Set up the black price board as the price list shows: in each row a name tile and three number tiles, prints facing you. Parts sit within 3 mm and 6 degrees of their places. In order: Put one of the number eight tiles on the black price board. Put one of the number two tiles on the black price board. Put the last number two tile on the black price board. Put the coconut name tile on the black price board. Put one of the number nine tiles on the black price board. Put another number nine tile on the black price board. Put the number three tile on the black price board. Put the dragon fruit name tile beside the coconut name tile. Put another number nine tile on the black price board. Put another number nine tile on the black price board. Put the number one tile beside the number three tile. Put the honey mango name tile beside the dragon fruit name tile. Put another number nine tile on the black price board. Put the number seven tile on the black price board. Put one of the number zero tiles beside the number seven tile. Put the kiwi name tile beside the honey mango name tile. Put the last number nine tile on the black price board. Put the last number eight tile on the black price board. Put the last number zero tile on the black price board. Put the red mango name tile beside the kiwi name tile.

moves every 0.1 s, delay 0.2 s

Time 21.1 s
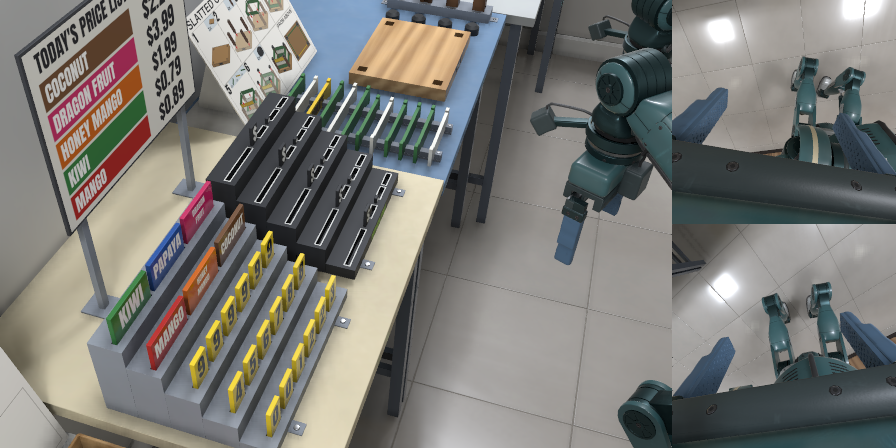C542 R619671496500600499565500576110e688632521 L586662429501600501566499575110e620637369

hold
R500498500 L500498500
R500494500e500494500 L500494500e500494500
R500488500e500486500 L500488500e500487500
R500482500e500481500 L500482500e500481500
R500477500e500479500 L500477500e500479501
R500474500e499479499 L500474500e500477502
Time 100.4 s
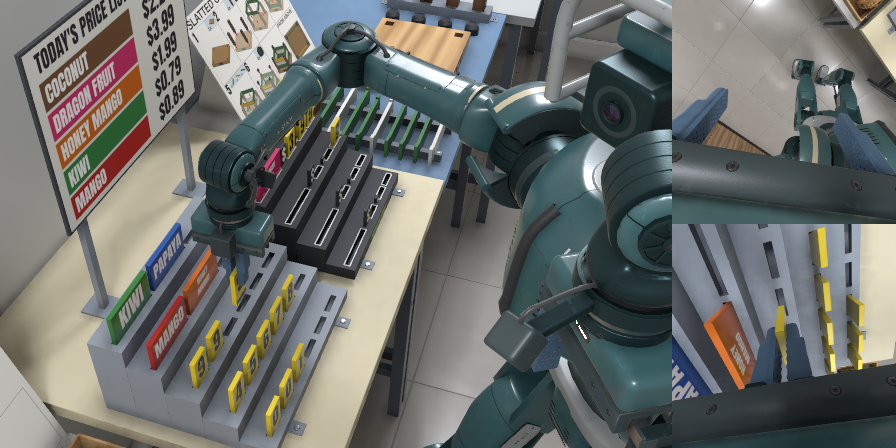C542 R472714463500600500595500468007e515652524 L551621331500600501479499598110e619596322

R516494549
R517494550
R517494551
R516494550
R516494549
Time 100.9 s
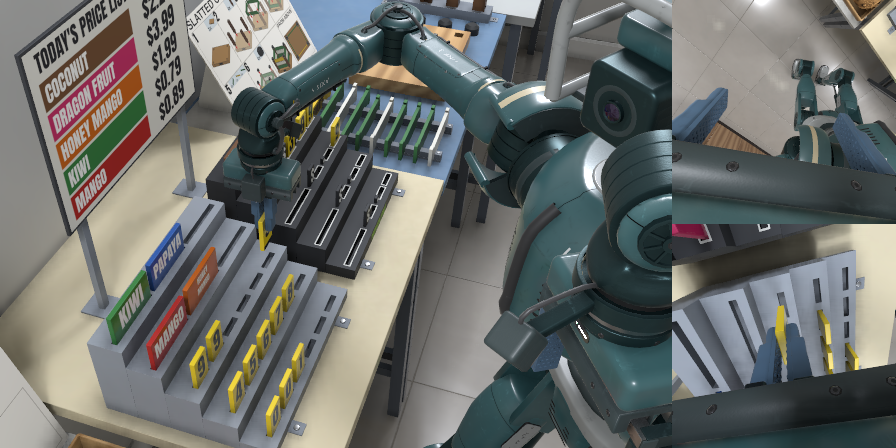C542 R481710490500600500595500468007e535653542 L551621331500600501479499598110e619596322

R516495549
R516495549
R516494549
R517494550
R517494550
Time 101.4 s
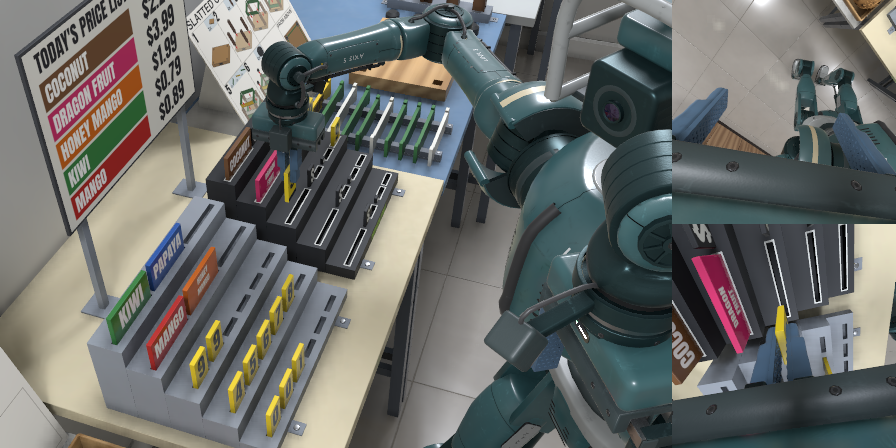C542 R490707517500600499595499468007e557659552 L551621331500600501479499598110e619596322

R517494550e526510502
R516496549e522511501
R516501549
R516508547
R512518537
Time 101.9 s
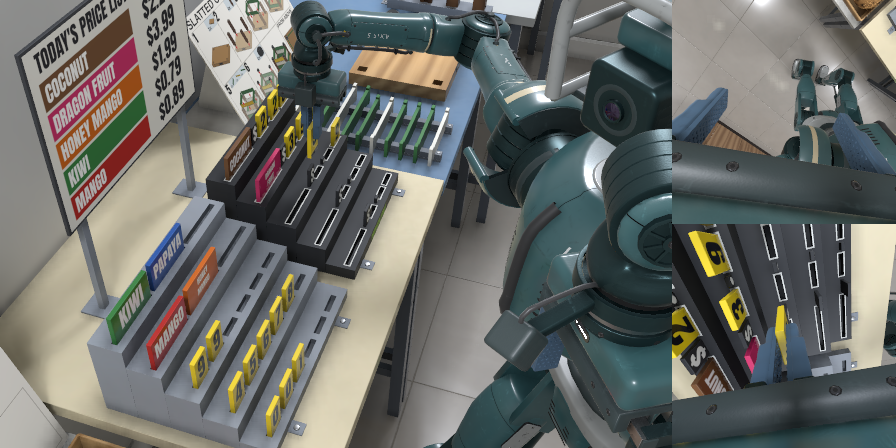C542 R500704544500600499595499468007e573664554 L551621331500600501479499598110e619596322

R508527525
R504527512
R502523504
R500512501
R500504500
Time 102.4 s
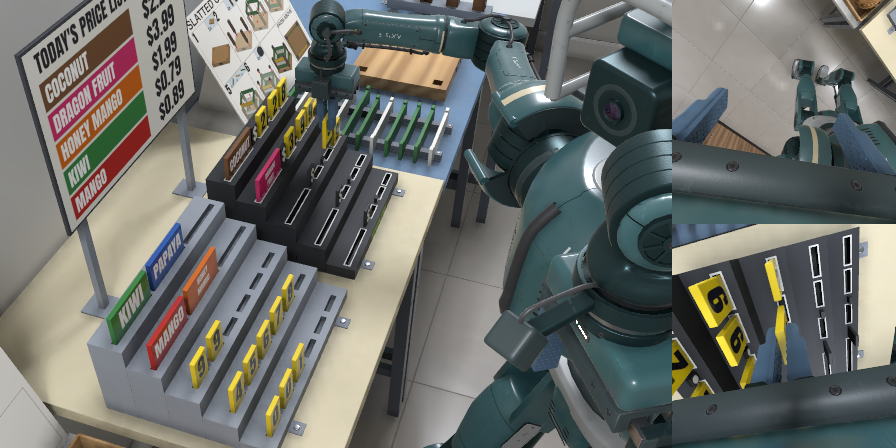C542 R506714561501600499595499468007e580665554 L551621331500600501479499598110e619596322

hold
hold
R500502500
R500504500
R500508500e499503500
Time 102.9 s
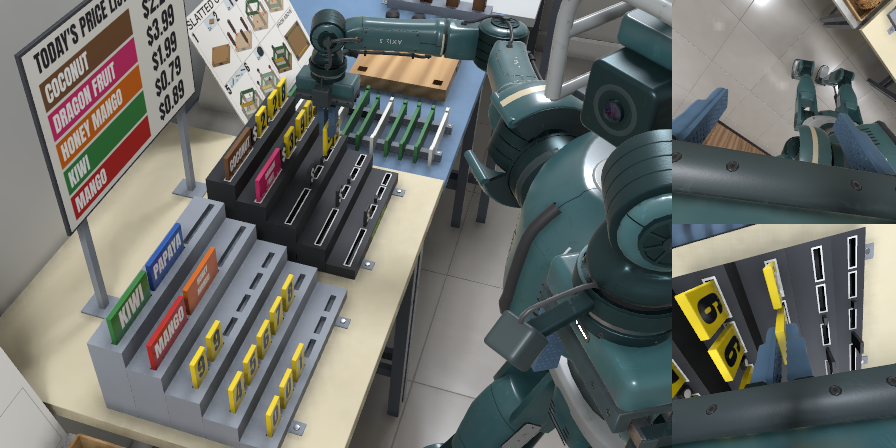C542 R506718562500600499595499468007e580665554 L551621331500600501479499598110e619596322

R500511500e499503500
R500512500e500501500
R500511500e500500500
R500506500e500500500
R500502499e500500500
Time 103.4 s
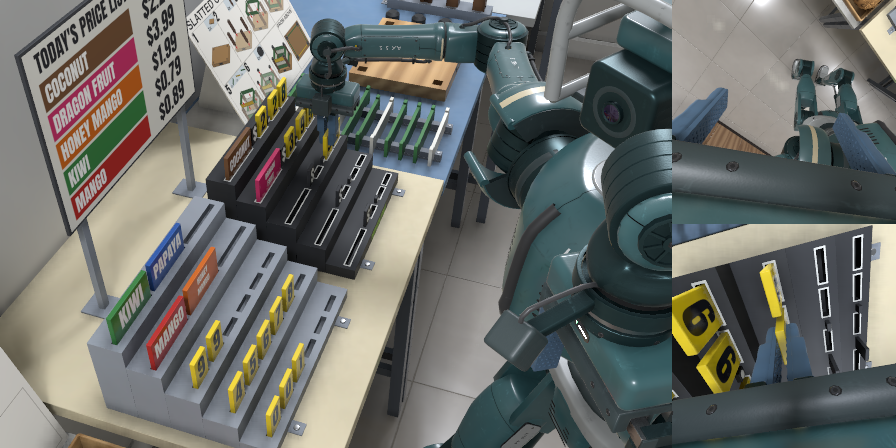C542 R506723562501600499595499468007e580666554 L551621331500600501479499598110e619596322

Re500500500
hold
R500500500500500500521
hold
R500499500
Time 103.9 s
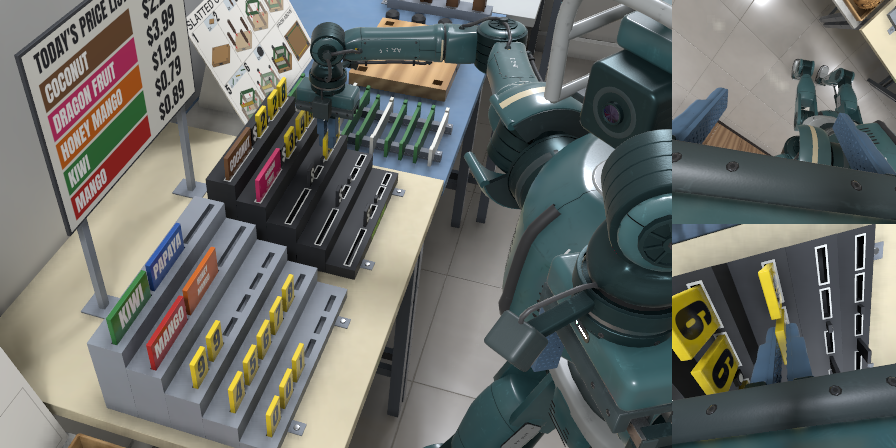C542 R506724561500600500595500468007e580666554 L551621331500600501479499598110e619597322

R500498500
R500496500
R500489500
R500481498
R499474490
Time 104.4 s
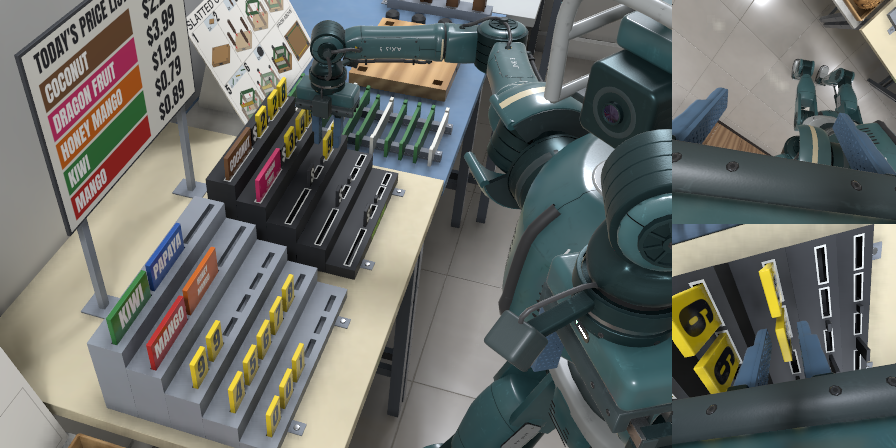C542 R506722561500600500595499468028e580666554 L551621331500600501479499598110e619597322

R498474480
R496484466e497501500
R496497454e494502500
R495504448e489500500
R495507449
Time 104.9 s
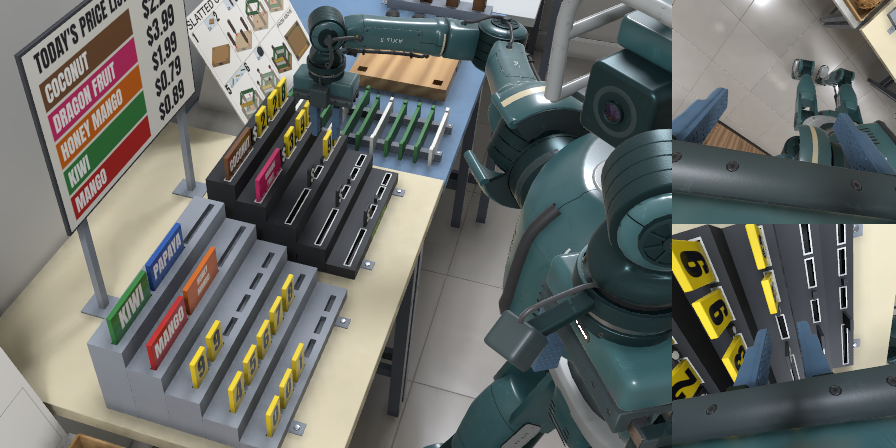C542 R505712550500600500595500468028e579665554 L551621331500600501479499598110e619596322

R495507448
R496507448499500500500
R495506447
R495506448
R495506449
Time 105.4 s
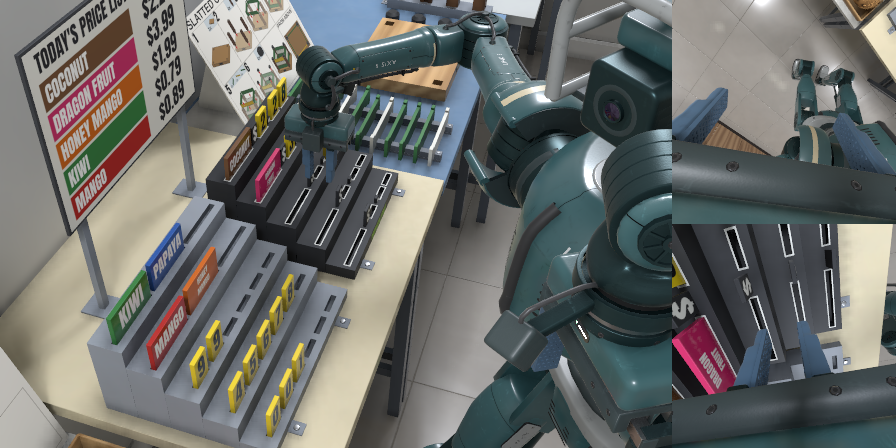C542 R502715522500600500595500468028e571663554 L551621331500600501479499598110e619596322

R496507449
R496506448
R495506448
R495506450e456489480
R495506449e455488477
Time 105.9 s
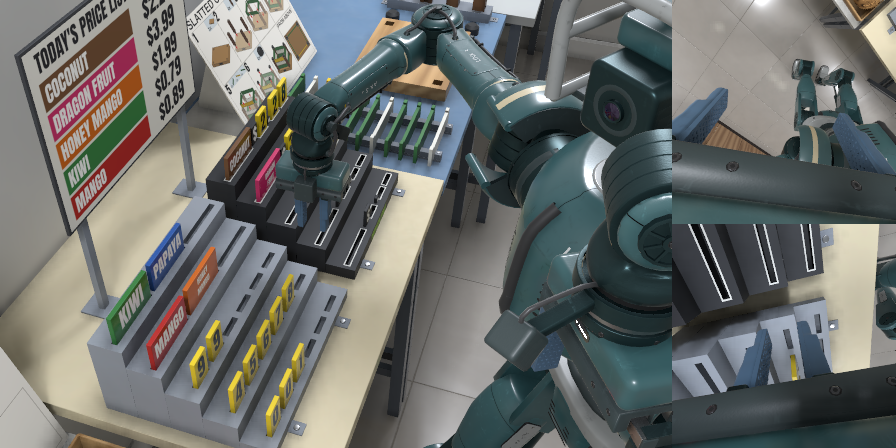C542 R499719494500600500595500468028e551658550 L551621331500600501479499598110e619596322

R495506450e455491471
R495507449e455494466
R495507449e458495463
R495508449
R495513452
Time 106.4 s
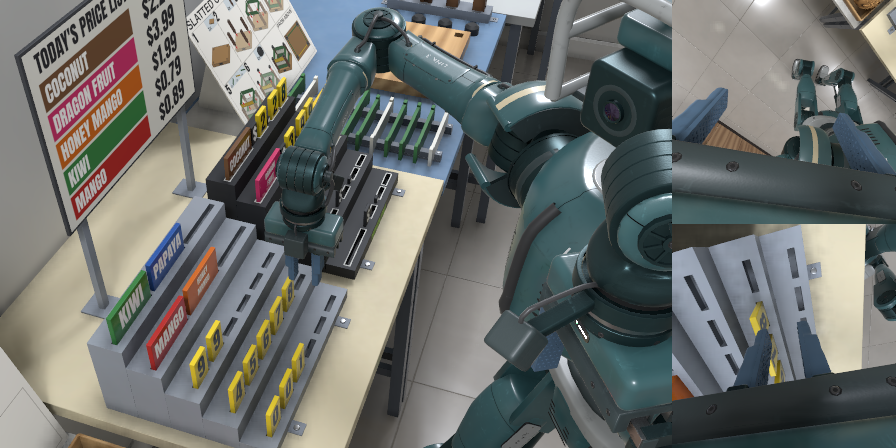C542 R496722466500600501595500468028e526653536 L551620331500600501479499598110e619596322

R496519455
R497527467
R498531480
R499529492
R500522499500500500500
